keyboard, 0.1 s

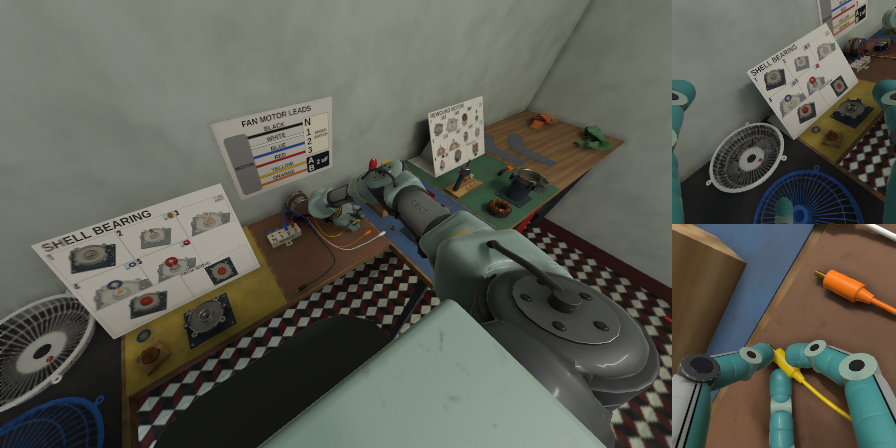R 82 663 626, 55 74 39, -61 67 -43, 12, tips 0 -18 147, 13 3 144, -11 3 143. L -568 300 -136, 2 25 97, 98 -21 3, 142, tips 0 82 147, 71 -41 147, -71 -41 147. Base. Head -33 48. Camera 675, 0 74 68, 100 0 0

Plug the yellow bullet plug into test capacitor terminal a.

R> x12 thumb 0 8 -3 index -9 -5 -6 middle 9 -5 -6
